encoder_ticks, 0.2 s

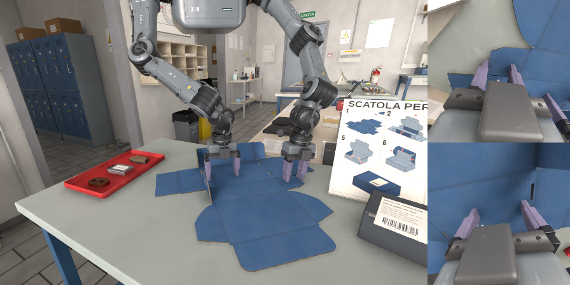R joints 35 10 -71 56 -56 -44 111, 405 -52 15, 0 0 -100, 2 -100 0, 94. L joints 43 17 -73 42 -54 -24 100, 490 177 14, 0 -7 -100, 2 -100 7, 45. Torso joints 644. Base. Camera 1039 -203 377, -92 18 -35, 20 98 -4
2448,2158,1239,2683,1415,1544,3311,94,2542,2239,1216,2530,1438,1777,3191,45,644,0,0,2048

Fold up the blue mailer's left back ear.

2445,2153,1230,2666,1437,1554,3295,94,2538,2248,1224,2546,1439,1792,3190,44,643,0,0,2048
